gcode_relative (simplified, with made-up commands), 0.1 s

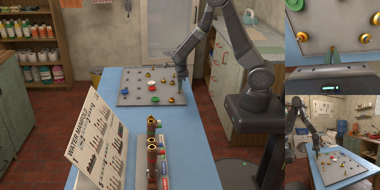R 415 -215 46, 0 0 -100, 0 -100 0, 6. Base. Camera 602 1077 791, 2 -85 -52, -100 -1 -3

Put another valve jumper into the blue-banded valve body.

G91 G1 X0.0 Y0.0 Z2.7 A0.0 B0.0 C0.0 S0.0
